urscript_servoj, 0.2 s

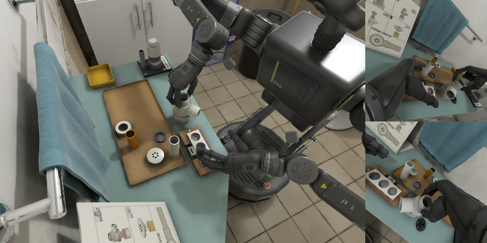R joints 137 57 -104 137 74 -79 83, 442 -174 875, 0 2 -100, 100 0 0, 32, tips 8 23 123, 25 69 125, 6 71 125, -10 43 56, -22 41 51. L joints 82 58 -77 136 27 -31 130, 454 12 875, -2 -94 -34, -100 2 0, 96, tips 15 12 123, 21 -106 124, 4 -106 125, -13 -107 122, -28 -104 102. Torso joints 122. Base. Camera 714 182 1392, -35 -45 -82, -82 57 4
servoj([2.3899, 0.9870, -1.8160, 2.3939, 1.2949, -1.3712, 1.4492]) # right
rq_move(169) # right
set_thumb([0.008, 0.023, 0.123]) # right
set_index([0.025, 0.069, 0.125]) # right
set_middle([0.006, 0.071, 0.125]) # right
set_ring([-0.010, 0.043, 0.056]) # right
set_little([-0.022, 0.041, 0.051]) # right
servoj([1.4363, 1.0126, -1.3447, 2.3747, 0.4790, -0.5420, 2.2642]) # left
rq_move(0) # left
set_thumb([0.015, 0.012, 0.123]) # left
set_index([0.021, -0.106, 0.124]) # left
set_middle([0.004, -0.106, 0.125]) # left
set_ring([-0.013, -0.107, 0.122]) # left
set_little([-0.028, -0.104, 0.102]) # left
set_torso([0.122])
set_base([0.000, 0.000, 0.0000])

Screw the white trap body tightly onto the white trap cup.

servoj([2.3977, 0.7698, -1.8511, 2.3524, 1.3481, -1.6544, 2.0221]) # right
rq_move(208) # right
set_thumb([0.017, 0.061, 0.108]) # right
set_index([0.021, 0.049, 0.119]) # right
set_middle([0.005, 0.052, 0.118]) # right
set_little([-0.021, 0.041, 0.051]) # right
servoj([1.4411, 1.0126, -1.3445, 2.3749, 0.4835, -0.5435, 2.2631]) # left
set_base([0.000, 0.000, 0.0003])
